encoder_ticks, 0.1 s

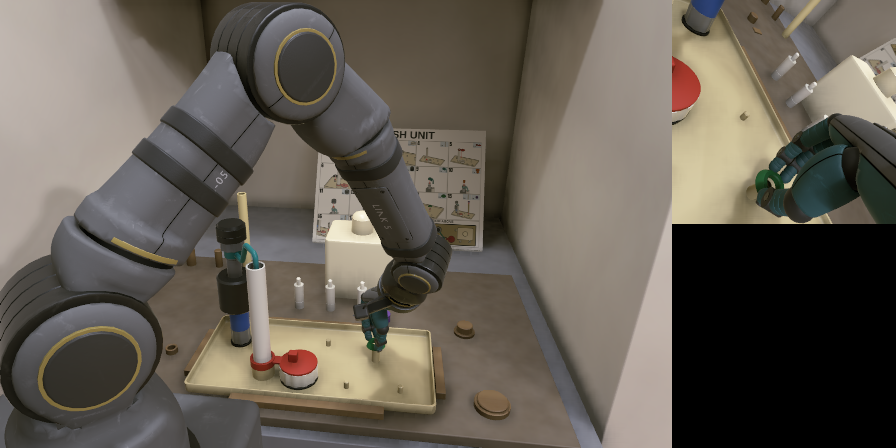R joints 47 37 1 111 65 38 -127, 412 -214 69, 0 0 -100, 90 43 0, 16, tips 13 25 105, 18 53 105, 4 53 105. Torso joints 574. Base. Camera -222 -237 541, 91 12 -40, 13 -99 0
2586,2470,2065,3312,2783,2482,608,16,13,25,105,18,53,105,4,53,105,574,0,0,2048

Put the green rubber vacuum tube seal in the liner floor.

2586,2476,2066,3309,2785,2481,605,1,13,29,104,18,50,104,3,50,104,574,0,0,2048
